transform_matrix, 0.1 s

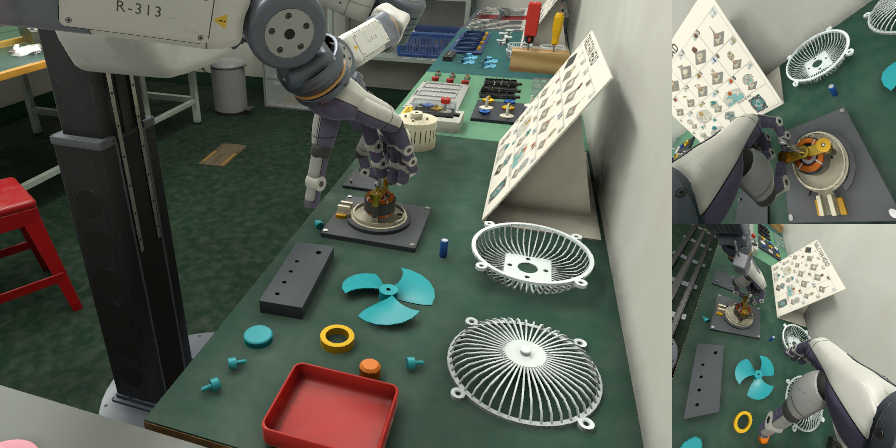R 458 -259 193, 0 -1 -100, 49 87 0, 96, tips 15 -12 123, 21 106 124, 4 106 125, -13 107 122, -28 104 102. L 430 33 64, -2 1 -100, -96 -26 2, 2, tips 10 -34 106, 26 -57 108, 6 -44 74, -10 -41 66, -22 -40 59. Base. Camera 628 -820 459, -28 83 -48, 95 32 0
right matrix: -0.870 0.493 0.003 0.458 0.493 0.870 -0.006 -0.259 -0.005 -0.004 -1.000 0.193; gripper: 0.096; thumb: 0.015 -0.012 0.123; index: 0.021 0.106 0.124; middle: 0.004 0.106 0.125; ring: -0.013 0.107 0.122; little: -0.028 0.104 0.102
left matrix: 0.264 -0.964 -0.022 0.430 -0.964 -0.264 0.013 0.033 -0.019 0.018 -1.000 0.064; gripper: 0.002; thumb: 0.010 -0.034 0.106; index: 0.026 -0.057 0.108; middle: 0.006 -0.044 0.074; ring: -0.010 -0.041 0.066; little: -0.022 -0.040 0.059
base: 0.000 0.000 0.000

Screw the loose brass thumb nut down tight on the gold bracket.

right matrix: -0.870 0.493 0.002 0.458 0.493 0.870 -0.007 -0.259 -0.005 -0.005 -1.000 0.193
left matrix: 0.264 -0.964 -0.023 0.431 -0.964 -0.264 0.013 0.034 -0.019 0.019 -1.000 0.063; gripper: 0.005; thumb: 0.006 -0.031 0.106; index: 0.030 -0.061 0.108; ring: -0.010 -0.041 0.067; little: -0.021 -0.040 0.059
